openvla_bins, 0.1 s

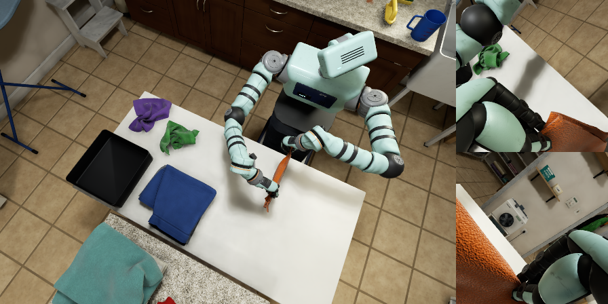R 175 165 1022, 22 57 79, 85 29 -44, 2, tips 13 27 105, 18 41 105, 3 42 107. L 261 -12 1094, 16 45 88, 88 34 -33, 2, tips 12 -26 105, 18 -40 105, 3 -41 106. Base. Camera 2014, 1 -37 -93

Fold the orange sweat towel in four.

114 123 135 127 131 127 0 128 128 128 128 128 128 128 128 128 114 123 135 127 130 127 2 128 128 128 128 128 128 128 128 128 128 128 128
